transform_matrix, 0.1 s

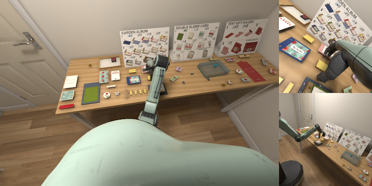R 625 -298 78, 1 0 -100, 99 -17 1, 90, tips 19 2 148, 31 110 150, 8 110 150, -13 48 79. Base. Head -19 58. Camera 96 -23 720, 51 -18 -84, -33 -94 0
matrix: 0.166 0.986 0.009 0.625 0.986 -0.166 -0.003 -0.298 -0.001 0.010 -1.000 0.078; gripper: 0.090; thumb: 0.019 0.002 0.148; index: 0.031 0.110 0.150; middle: 0.008 0.110 0.150; ring: -0.013 0.048 0.079
base: 0.000 0.000 0.000
head: -0.335 1.005

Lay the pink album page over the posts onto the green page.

matrix: 0.168 0.986 0.021 0.677 0.986 -0.168 -0.009 -0.309 -0.006 0.022 -1.000 0.079; thumb: 0.020 0.001 0.148; index: 0.031 0.111 0.150
